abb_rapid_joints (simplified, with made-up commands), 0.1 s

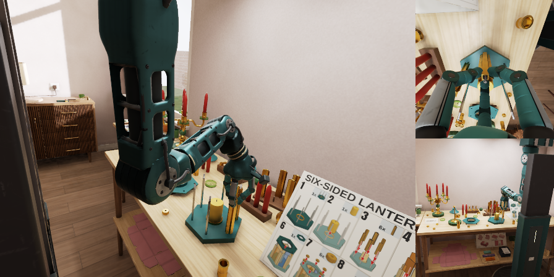R joints -19 -5 109 -30 -78 -131, 395 54 148, 0 0 -100, -86 51 0, 8, tips 0 -13 151, 13 7 151, -8 4 151. Torso joints 836. Base. Camera -57 -326 544, 61 73 -33, 78 -61 9
MoveAbsJ [-19.4,-4.6,109.1,-30.1,-78.2,-130.8], v10, fine, tool0;
g_MoveTo 7.7;
Set_thumb [0.0,-13.0,151.3];
Set_index [12.6,7.3,151.2];
Set_middle [-7.7,4.5,151.4];
Set_torso [835.7];
Set_base [0.0,0.0,0.0];

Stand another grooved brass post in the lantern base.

MoveAbsJ [-19.3,-4.7,108.9,-30.2,-77.7,-130.7], v30, fine, tool0;
g_MoveTo 0.0;
Set_thumb [0.0,-11.0,150.4];
Set_index [11.1,5.3,150.3];
Set_middle [-5.8,1.5,150.0];
Set_base [-0.1,0.0,0.0];
